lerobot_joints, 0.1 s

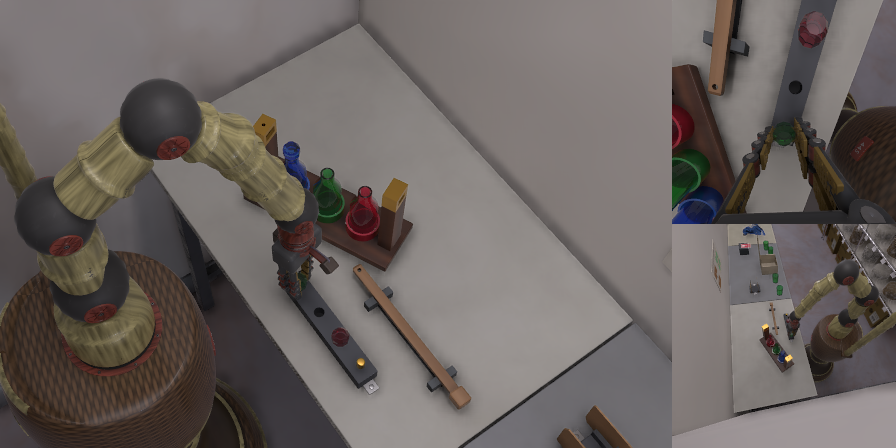R joints -5 -1 42 117 0 21 -118, 399 31 55, 0 0 -100, -84 -54 0, 33. Torso joints 270. Base. Camera 178 -769 1756, 17 46 -87, 95 -33 1
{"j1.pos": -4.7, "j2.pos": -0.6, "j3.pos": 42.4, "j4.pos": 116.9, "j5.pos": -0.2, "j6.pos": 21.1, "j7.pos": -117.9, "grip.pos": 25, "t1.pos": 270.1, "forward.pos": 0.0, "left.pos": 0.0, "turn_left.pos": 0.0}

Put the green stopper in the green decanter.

{"j1.pos": -4.7, "j2.pos": -2.1, "j3.pos": 41.3, "j4.pos": 117.6, "j5.pos": -0.2, "j6.pos": 23.0, "j7.pos": -118.0, "grip.pos": 19, "t1.pos": 270.2, "forward.pos": 0.3, "left.pos": -0.2, "turn_left.pos": 0.0}
